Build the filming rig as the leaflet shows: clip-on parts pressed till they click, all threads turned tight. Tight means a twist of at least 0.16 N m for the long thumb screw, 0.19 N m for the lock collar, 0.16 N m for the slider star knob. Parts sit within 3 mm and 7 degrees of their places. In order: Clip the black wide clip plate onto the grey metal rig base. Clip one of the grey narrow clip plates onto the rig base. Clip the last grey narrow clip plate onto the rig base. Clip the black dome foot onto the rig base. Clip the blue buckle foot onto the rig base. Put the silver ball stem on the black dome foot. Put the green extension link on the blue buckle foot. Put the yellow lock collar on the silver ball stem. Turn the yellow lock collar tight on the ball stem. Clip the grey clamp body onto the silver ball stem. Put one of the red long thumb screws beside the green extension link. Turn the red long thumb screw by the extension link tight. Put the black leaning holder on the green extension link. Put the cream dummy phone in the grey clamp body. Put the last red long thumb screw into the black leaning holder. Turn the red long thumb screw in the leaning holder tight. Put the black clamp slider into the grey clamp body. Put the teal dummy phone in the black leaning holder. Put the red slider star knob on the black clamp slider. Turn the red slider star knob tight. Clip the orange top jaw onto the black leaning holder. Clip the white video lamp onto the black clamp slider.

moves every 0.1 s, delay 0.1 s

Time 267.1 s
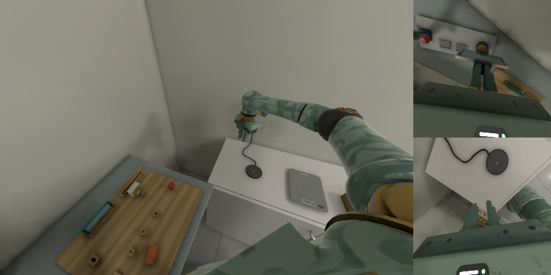C541 R546621384499600501548501412020e588555325 L343617245496600501501500600007e370540180

L501505500
L500505500
L500505500
hold
hold
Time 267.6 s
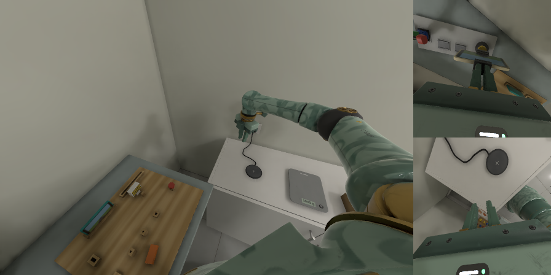C541 R546621384499600501548501412020e588555325 L343620246496600500501500600007e369541181

L500501499500500500515
L500500499
hold
hold
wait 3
L501488500500501500500
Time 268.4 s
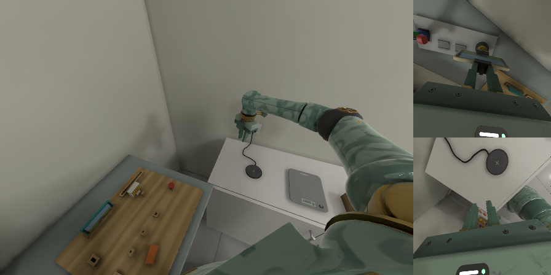C541 R546621384499600501548501412020e588555325 L343620245495600500501500600022e369541181

L502478501499503500500
L508479510497511500500
L515488522495521501500
L522501533493528501500
L527512540491531500500
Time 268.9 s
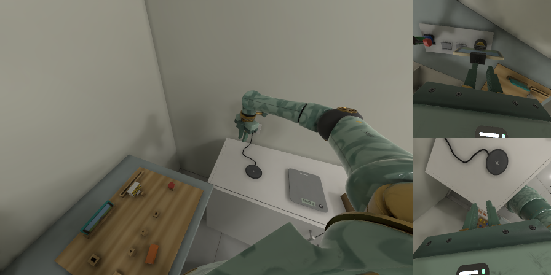C541 R546621384499600501548501412020e588555325 L347612250495600497519504598022e369543184

L529518543491532499500
L529518544491532498500
L529517543490532498500
L529517542490532497500
L529517542491532496500
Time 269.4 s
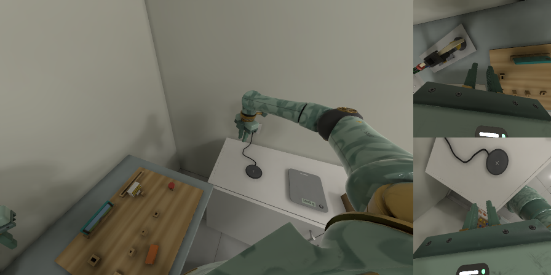C541 R546621384499600501548501412020e588555325 L363621273491598483572518567022e368563210

L529517543491531495500
L529518542490531494500
L530518542490531493500
L529517543490530493500
L529518542490530492500
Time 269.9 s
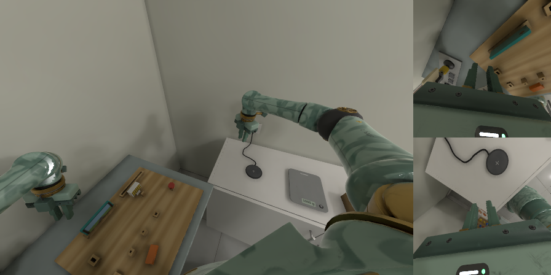C541 R546621384499600501548501412020e588555325 L379630297488595471598516510022e381574241

L527519539490527492500
L524519533492523493500
L515520519496514495500
L504519504499505498500
L498512498501501500500
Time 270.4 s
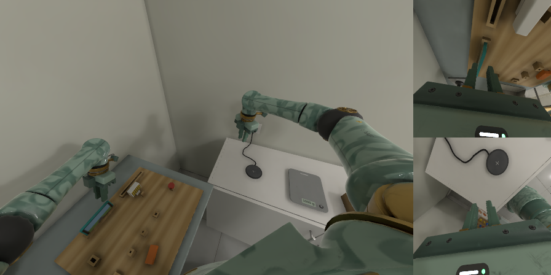C541 R546621384499600501548501412020e588555325 L392641315485591460593500464022e405576266

L498505498
hold
hold
hold
hold
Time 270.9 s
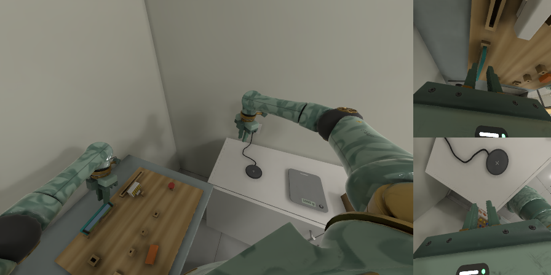C541 R546621384499600501548501412020e588555325 L392644315485591461593500463022e407577266

hold
hold
L499506497
L498513493
L497515492499499500500
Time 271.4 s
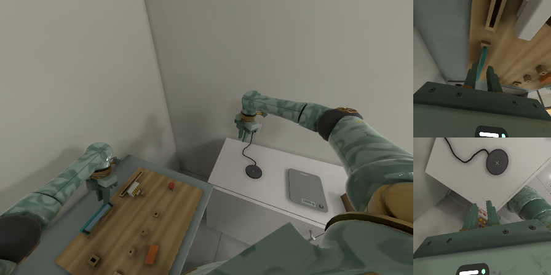C541 R546621384499600501548501412020e588555325 L392645315485591461593500463022e407577266

L497514493
L498514494
L498513494
L499508496
hold
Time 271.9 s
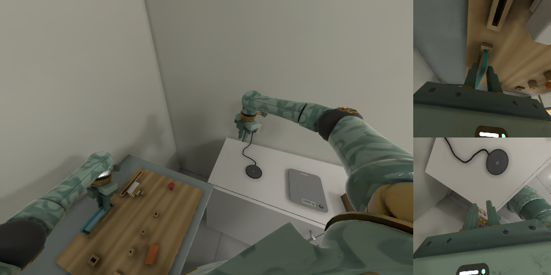C541 R546621384499600501548501412020e588555325 L390653311485590460593500464022e408580265

hold
L501499500501500500478
hold
hold
hold
